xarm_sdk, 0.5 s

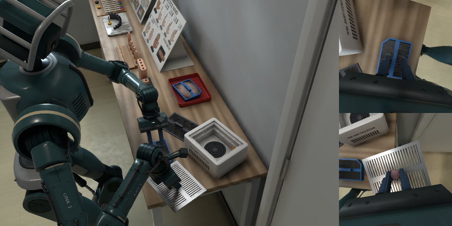R 397 -251 125, 36 13 -93, 36 -93 1, 23. L 367 -20 69, 3 -36 -93, -100 -10 0, 30. Base. Camera 296 -940 1095, 10 72 -68, 98 -18 -5
right.set_servo_cartesian([397.2, -251.1, 124.9, 179.6, -22.2, 21.0])
right.set_gripper_position(174)
left.set_servo_cartesian([367.1, -20.1, 69.2, 179.9, -21.1, -84.4])
left.set_gripper_position(231)
base.move(0.0, 0.0, 0.0)

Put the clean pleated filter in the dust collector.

right.set_servo_cartesian([397.2, -251.0, 125.3, 179.6, -22.3, 21.0])
right.set_gripper_position(3)
left.set_servo_cartesian([367.8, -18.1, 37.5, 179.8, -21.1, -83.9])
left.set_gripper_position(0)
